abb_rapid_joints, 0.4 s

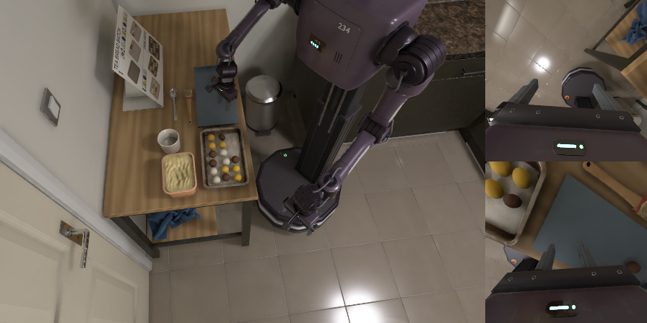R joints -42 38 9 109 -46 -47 61, 247 -367 867, 12 -4 -99, -2 -100 4, 44. L joints -5 -1 6 96 -18 -92 12, 423 240 912, 0 0 -100, 0 -100 0, 110. Torso joints 931. Base. Camera 824 379 2014, -33 -36 -87, -74 68 1
T_ROB_R: MoveAbsJ [-41.8,37.9,9.4,108.6,-46.2,-47.3,61.5], vmax, fine, tool0;
T_ROB_R: g_MoveTo 44.1;
T_ROB_L: MoveAbsJ [-4.8,-0.9,6.4,96.4,-17.9,-91.8,11.6], vmax, fine, tool0;
T_ROB_L: g_MoveTo 110.0;
Set_torso [930.9];
Set_base [0.0,0.0,0.0];

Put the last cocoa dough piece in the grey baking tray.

T_ROB_R: MoveAbsJ [-50.8,40.4,25.2,103.0,-55.2,-34.9,63.3], vmax, fine, tool0;
Set_base [0.0,-0.1,0.0];
